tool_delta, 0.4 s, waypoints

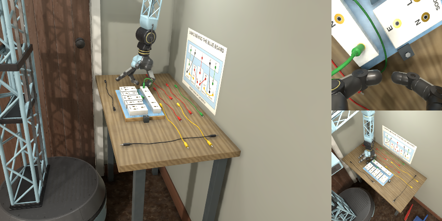R -97 580 1468, -7 100 2, -95 -7 30, 15, tips 0 -20 157, 30 125 157, 0 18 159, -30 125 157. Camera 616, 4 44 90, 100 -8 0

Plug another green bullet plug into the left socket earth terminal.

R500499511500500500501t500499501i500500500m500499500r500500500
